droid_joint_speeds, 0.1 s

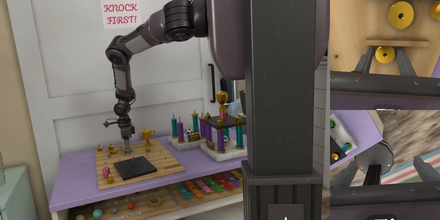R joints 120 46 -113 122 -79 17 163, 407 -176 335, 0 0 -100, 0 -100 0, 110. L joints 72 57 -124 52 -43 19 27, 447 555 21, 0 0 -100, 94 35 0, 46. Torso joints 817. Base. Camera -740 181 459, 97 14 -21, 12 -99 -9

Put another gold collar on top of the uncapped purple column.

[0.00, 0.00, 0.00, 0.00, 0.00, 0.00, 0.00, 0.00, 0.02, 0.01, 0.00, 0.04, -0.01, -0.06, 0.01, 0.58, 0.000, 0.000, 0.000, 0.00]
